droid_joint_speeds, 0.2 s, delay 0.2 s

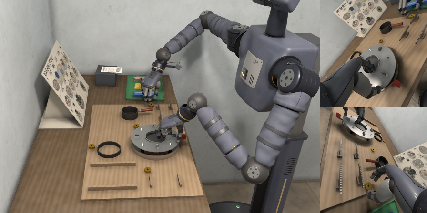R joints 81 89 -110 113 97 -29 -29, 414 -365 910, 0 0 -100, 74 67 0, 35, tips 15 22 124, 23 72 125, 6 71 125, -10 40 66, -21 39 60. L joints 22 14 -43 121 18 -91 20, 424 3 923, -5 0 -100, -83 56 4, 45, tips 15 -16 124, 23 -77 125, 7 -77 125, -10 -43 56, -22 -42 51. Torso joints 755. Base. Camera 798 1145 1732, -24 -84 -48, -97 24 5

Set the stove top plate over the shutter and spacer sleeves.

[-0.07, -0.05, -0.04, -0.05, 0.01, 0.11, -0.04, 0.78, 0.000, 0.010, 0.000, 0.000, -0.015, 0.000, 0.000, -0.016, 0.000, 0.000, 0.000, 0.000, 0.000, 0.000, 0.000, 0.00, -0.01, 0.00, 0.00, -0.01, -0.01, 0.00, 0.46, -0.001, 0.014, 0.001, 0.001, -0.014, 0.001, 0.001, -0.014, 0.003, 0.000, 0.000, 0.000, 0.000, 0.000, 0.000, 0.000, 0.000, 0.000, 0.00]
